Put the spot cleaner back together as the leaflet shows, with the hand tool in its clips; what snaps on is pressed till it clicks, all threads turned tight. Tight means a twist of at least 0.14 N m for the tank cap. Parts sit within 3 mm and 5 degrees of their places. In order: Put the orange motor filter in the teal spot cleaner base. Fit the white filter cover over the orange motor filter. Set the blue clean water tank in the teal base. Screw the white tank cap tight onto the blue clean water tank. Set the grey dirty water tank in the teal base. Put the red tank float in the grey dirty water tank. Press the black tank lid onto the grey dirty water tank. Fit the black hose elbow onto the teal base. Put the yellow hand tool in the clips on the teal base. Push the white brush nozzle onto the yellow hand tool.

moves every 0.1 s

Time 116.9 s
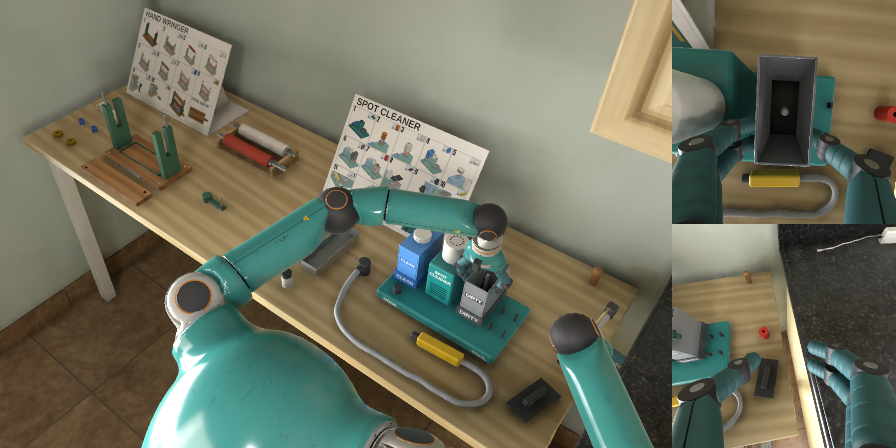C544 R615742422546576545570500428051t500465645i512534646m488534646e589704321 L581770487515597518578499438051t500534645i512465646m488465646e498712484

hold
hold
R500485500499496501500i500499500m500499500 Lt500485497i500512498m500513498
R500469500497492502500 L500499500t500501500i500501500m500501500
R501456500496489503500 Lt500501500i500499500m500499500
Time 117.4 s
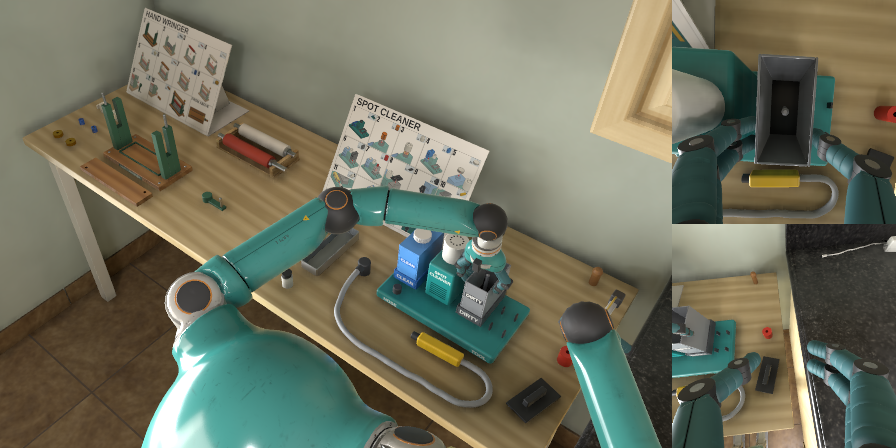C544 R615736422543578546574499432051t500465646i512533646m488533646e589704322 L581770487515597518578499438053t500535645i512465646m488465647e498712484

R501451500495487504500 Lt500502500i500497500m500497500
R500448500494486504500 L500499500500499500500t500502500i500496500m500496500
R497450499493484504500 L500498500t500504500i500495500m500495500
R490460495492480504500 L500493499t500504500i500497500m500497500
R483476491491478504500e505493521 L499486499
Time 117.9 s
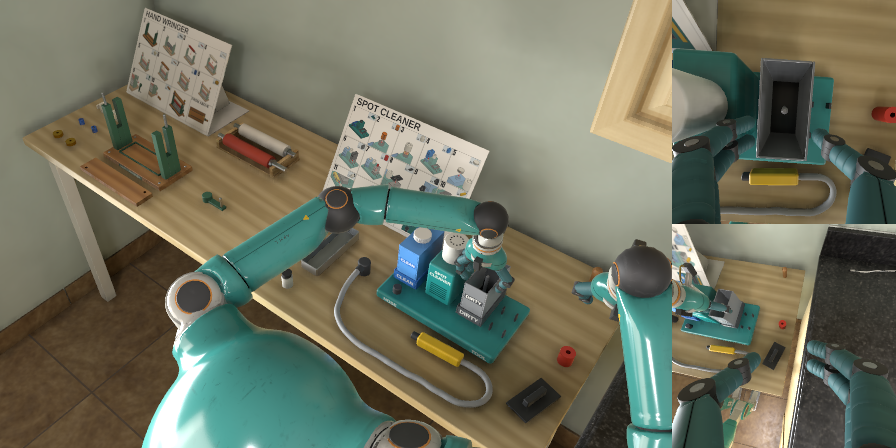C544 R611708421519587546592500462051t500465646i512533646m488533646e599710339 L581767487515597518579499438063t500540645i512460646m488460647e498711483

R479506487491480503500e496492494 L498478498
R478531488491482502500e492498478 L497473497
R486544500491482501500 L497469497501501500500
R497546515491481501500 L494466499501501499500
R509541528492482501500 L479471498501501499500
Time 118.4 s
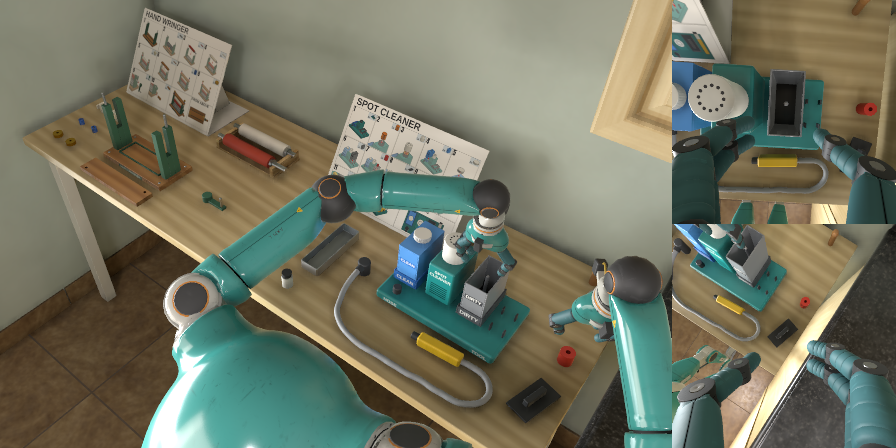C544 R604724419503594535600499494051t500465646i512533646m488533646e599711337 L579753486516597519578499437064t500541645i512460646m488460647e496703482

R518534537492484500500 L463481495502502499500
R522528541493485499500e513517552 L452495493502502498500
R524525541494486498500e507506547 L448509492501502499500e456488532
R525525540494487498500e502502545 L448517492501502499500
R525527539494486498500e499500546 L448520491
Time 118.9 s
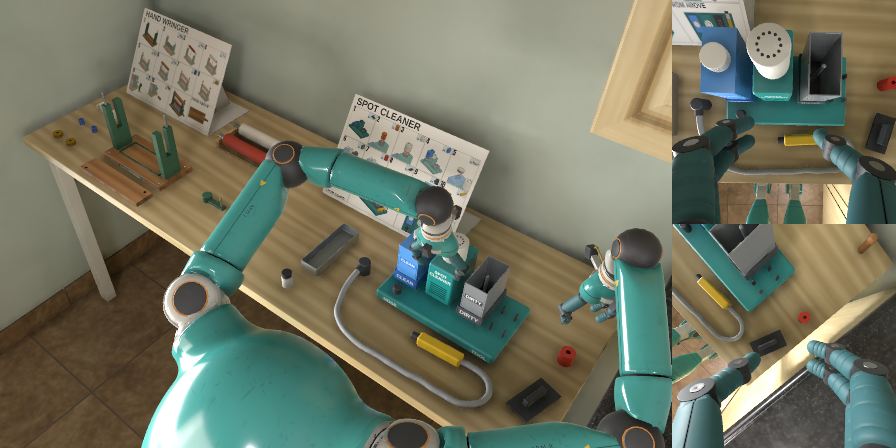C544 R616741441495598522597499523051t500465646i512533646m488533646e604718363 L554751482520595522575499434064t500541645i512460646m488460647e475695499

R523533536493485497500e497504545 L448522495501501500500
R520538531494485496500 L449523500501502500500
R515543524494485496500 L453524509501502499500
R511546517494485496500 L458524519501502499500
R507549510494486496500 L466526530501502500500
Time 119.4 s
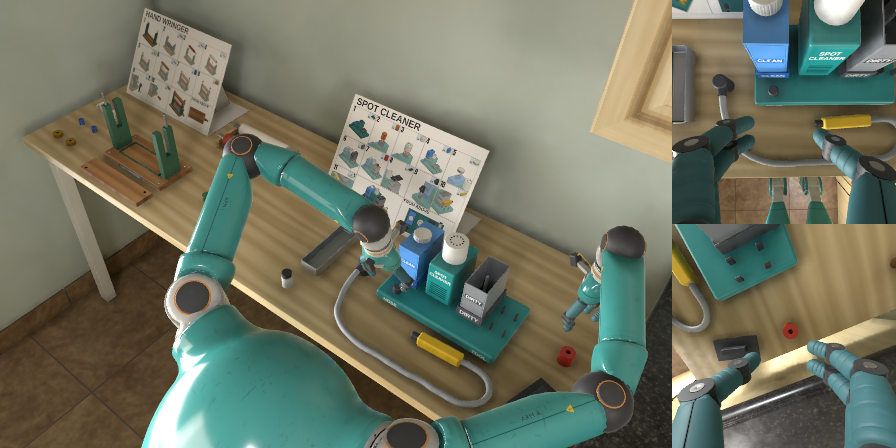C544 R625766456496600506585500553051t500465646i512533646m488533646e602724384 L526765487523594524573499432064t500541645i512460646m488460647e452698510

R504549505495487496500 L473526540501502500500
R502541502496490497500 L481525546501502499500e464516509
R500530500497492498500 L485524548502502499500e468513506
R500515499 L488521547
R500505500 L489520544501501499500
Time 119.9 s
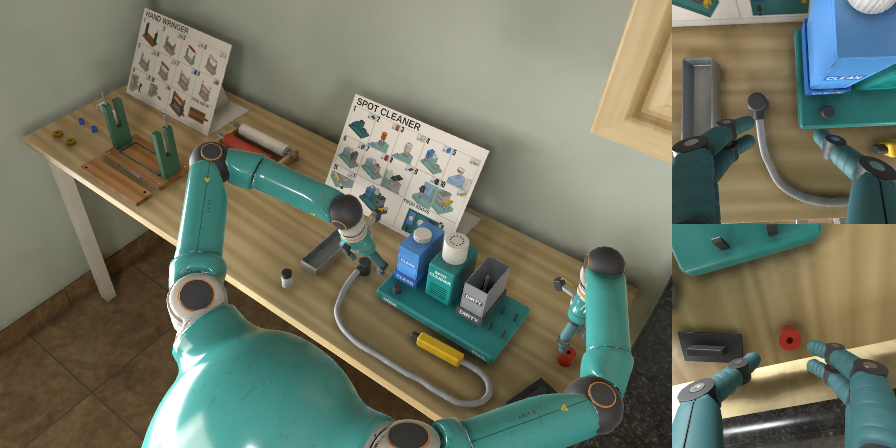C544 R626783457500600500576500565051t500465646i512533646m488533646e602732386 L517778512525593526571500430064t500541645i512460646m488460647e433707515

L490518538501501499500
L492514528501501499500
L497506514
L499501505
L500500500
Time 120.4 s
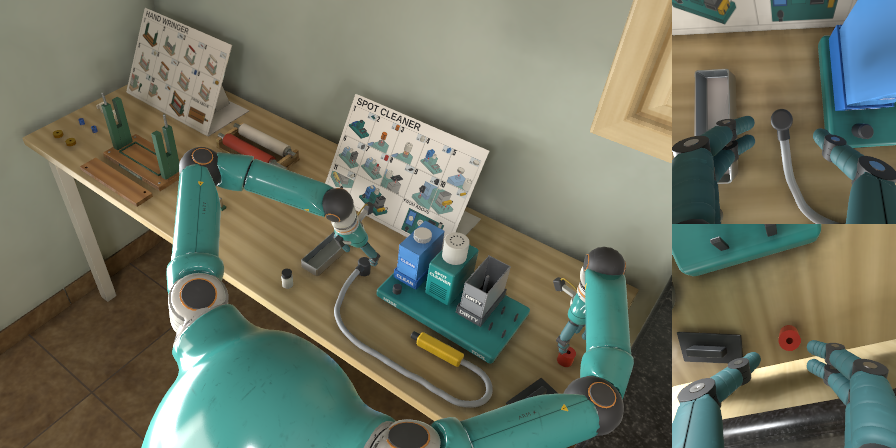C544 R626783457500600500576500565051t500465646i512533646m488533646e602732386 L514783523527593526570500429064t500541645i512460646m488460647e427711516

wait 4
L501499499
hold
hold
hold
R500509503
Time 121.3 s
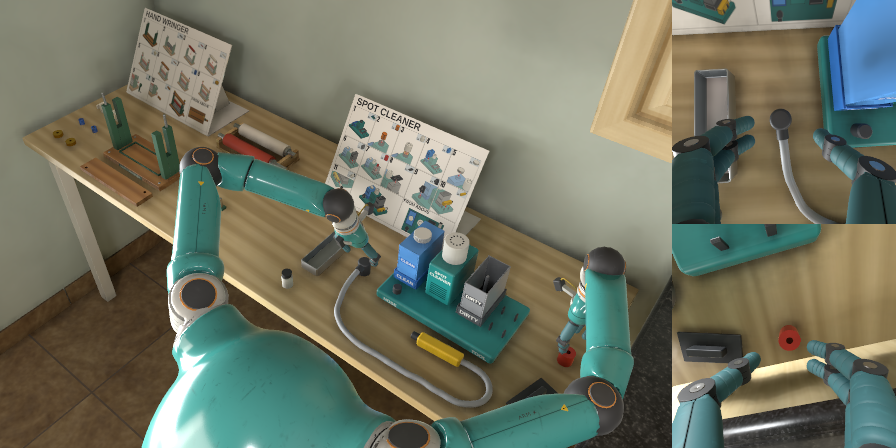C544 R626783457500600500576500565051t500465646i512533646m488533646e602732386 L514783522527593526570500429064t500541645i512460646m488460647e427711516

R500518505500499500500
R501522505
R501522504
R500520501
R500515500
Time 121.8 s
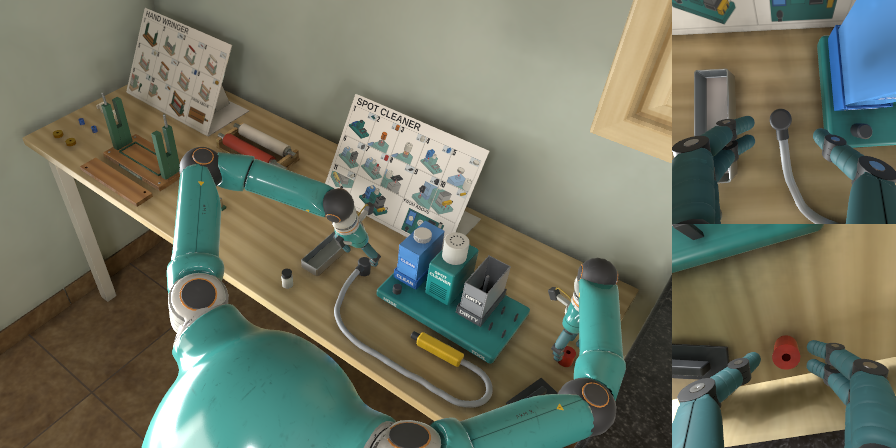C544 R626794459500600500576500565051t500465646i512533646m488533646e601737389 L514783522527593526570500429064t500541645i512460646m488460647e427711516

R500508500
hold
hold
hold
Rt500505500i500495500m500496500
R501501499
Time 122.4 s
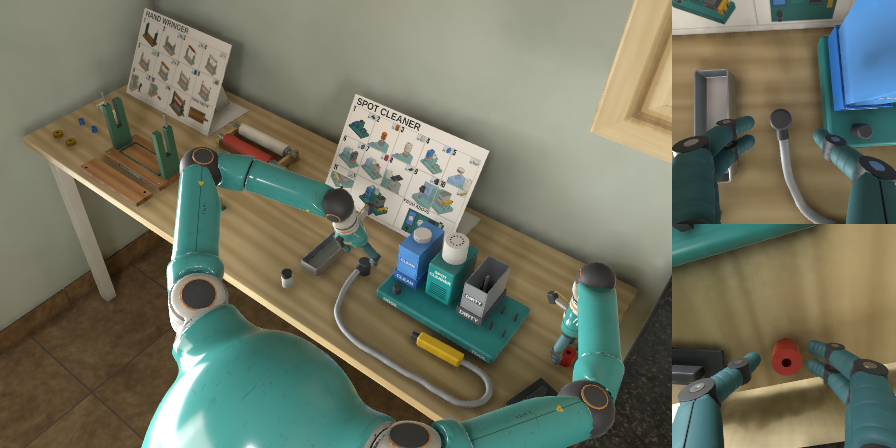C544 R626796459500600500576500565049t500466646i512532646m488532646e601738388 L514783522527593526570500429064t500541645i512460646m488460647e427711516

Rt500505500m500496500
Rt500505500i500495500m500496500
Rt500505500i500495500m500496500
Rt500505500m500496500
Rt500505500i500496500m500496500
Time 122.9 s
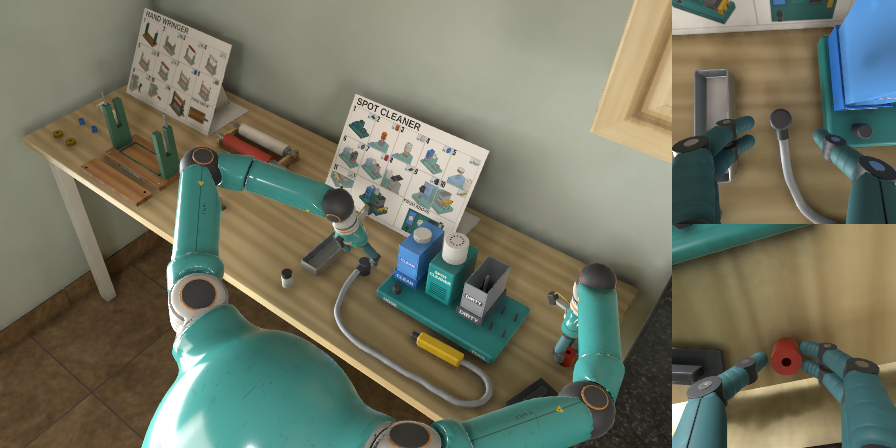C544 R627796458500600500576500565036t500473646i512526646m488527646e601738388 L514783522527593526570500429064t500541645i512460646m488460647e427711516

Rt500505500i500496500m500496500
Rt500505500i500496500m500496500
Rt500505500i500496500m500496500
Rt500500499i500496500m500501500
Rt500504498i500498499m500498499
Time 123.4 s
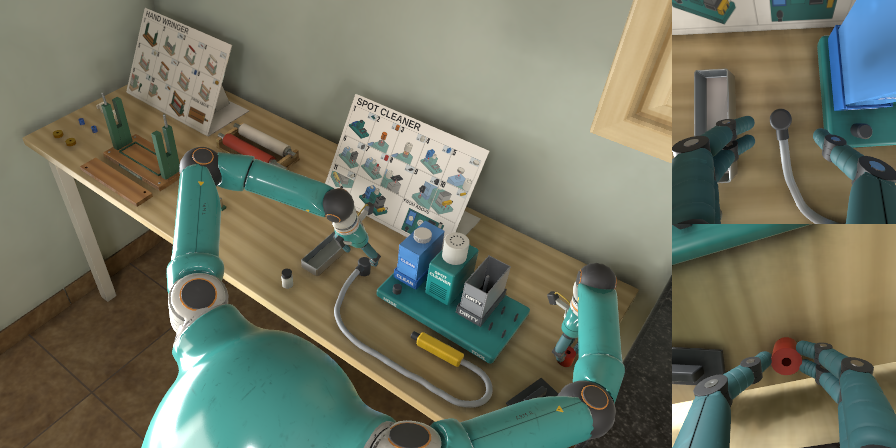C544 R627796458500600500576500565027t500478646i512521647m488524647e601738388 L514783522527593526570500429064t500541645i512460646m488460647e427711516

Rt500510496i500494498m500493498
R500498500t500515495i500491497m500488497
R500486500t500514495i500490497m500488497
R500472500500499500500i500490497m500487497
R499461500500497500500t500511496i500492497m500489497 L500500500
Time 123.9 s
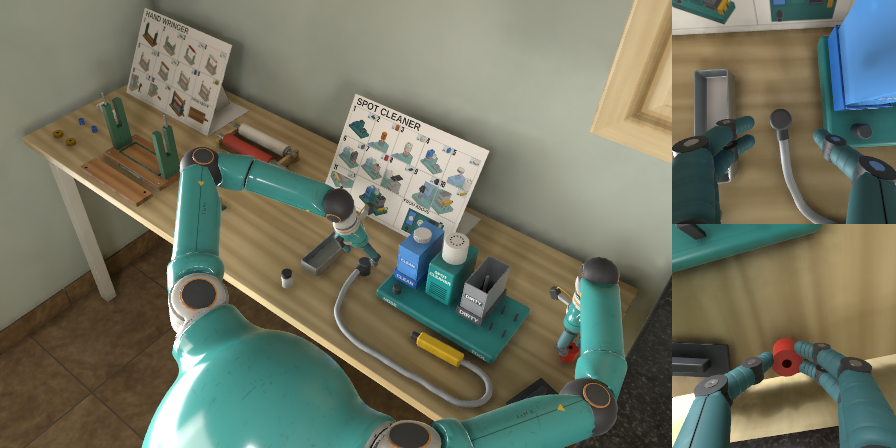C544 R627792458500600500576500565023t500481645i512519646m488523646e601735388 L514783522527593526570500429064t500541645i512460646m488460647e427711516

R498455501499497500500t500509497i500494498m500491497
R495452505499497500500
R490453509500497500500
R482457514500497500500
R475464519499497500500e489478519
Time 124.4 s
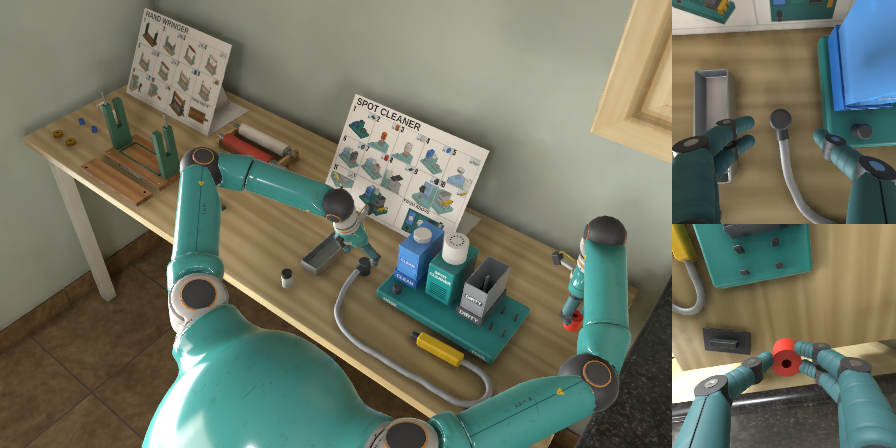C544 R622765462500600500571500570023t500481645i512519646m488523646e599723393 L514783522527593526570500429064t500541645i512460646m488460647e427711516

R469473524499496499500e487479522
R465480528499497499500e484483524
R463486529500497500500e484485525
R462489530500497500500e481486526
R462491530500497500500e479491528
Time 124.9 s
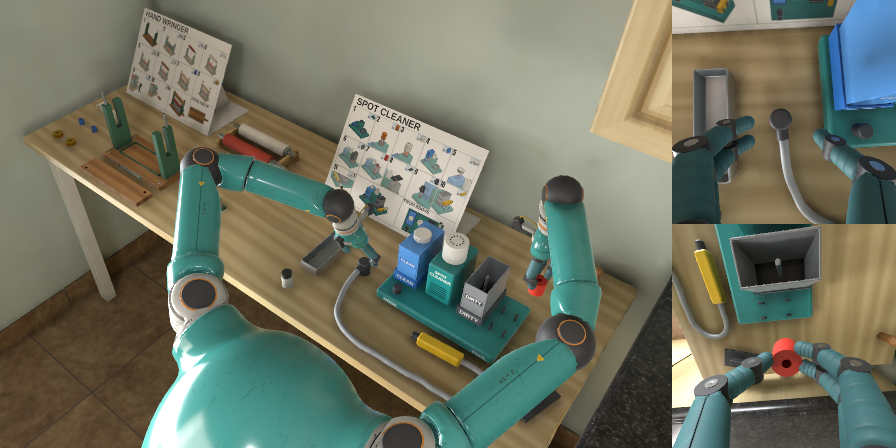C544 R605755476501600499567500574023t500481645i512519646m488523646e590714407 L514784522527593526570500429064t500541645i512460646m488460647e427711516

R461491532500497500500
R464499529499497500500
R467499527500497500500
R476509519501498500500
R487516510501498499500
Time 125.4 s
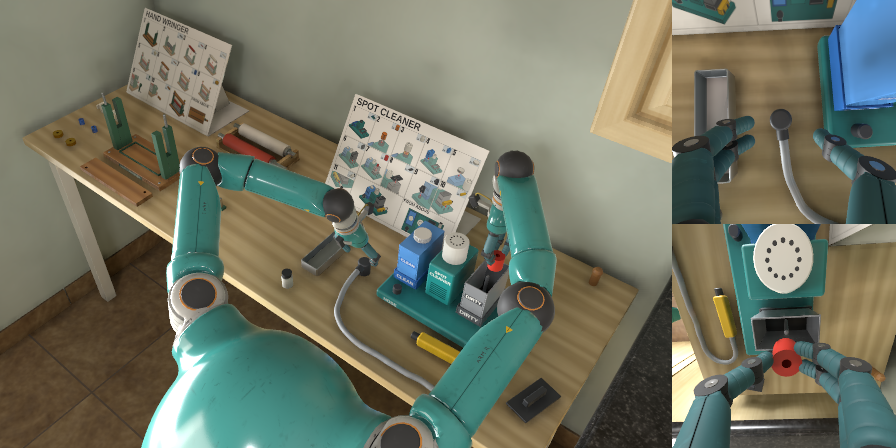C544 R584753492501600498563501578023t500481645i512519646m488523646e578712421 L514783522527593526570500429064t500541645i512460646m488460647e427711516

R496512504
hold
R499500500500500501500
hold
R500500500500500500500
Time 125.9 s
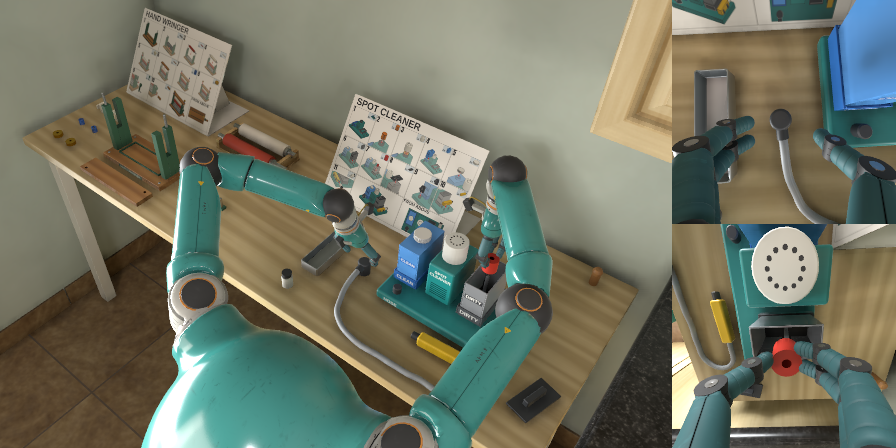C544 R583756493501600498562501579023t500481645i512519646m488523646e578714421 L514783522527593526570500429064t500541645i512460646m488460647e427711516

R500502500
R500504500
R500506500500500499500
R500506501
R500506501
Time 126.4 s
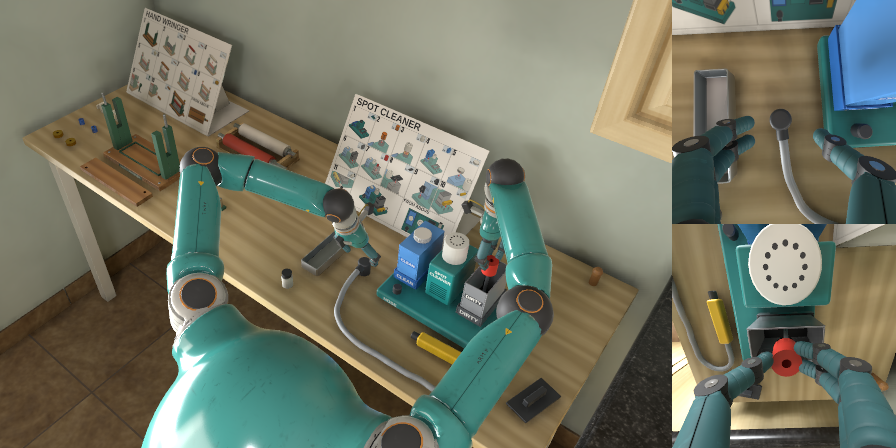C544 R583758493502600498562500579023t500481645i512519646m488523646e578715421 L514783522527593526570500429064t500541645i512460646m488460647e427711516

R500506500
R500505500
R500505500
R499505500500500499500
R500506500
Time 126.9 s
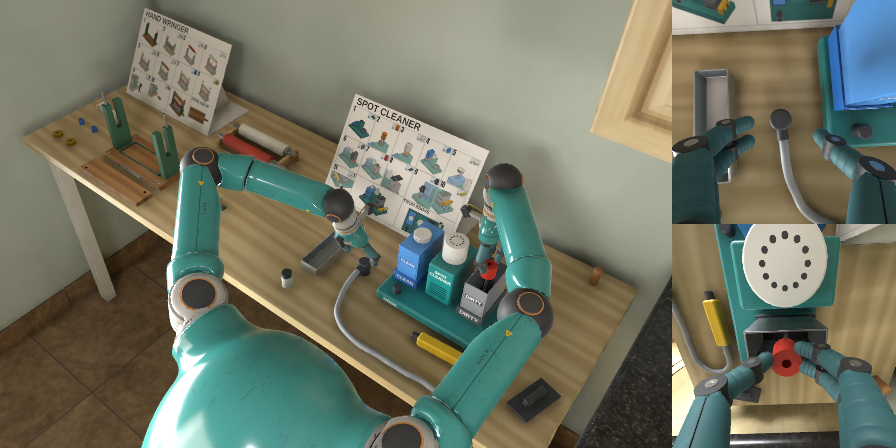C544 R583761493502600498562500579023t500481645i512519646m488523646e579716421 L514783522527593526570500429064t500541645i512460646m488460647e427711516

R500505500
R500506500
R500506500
R500506500
R500505500
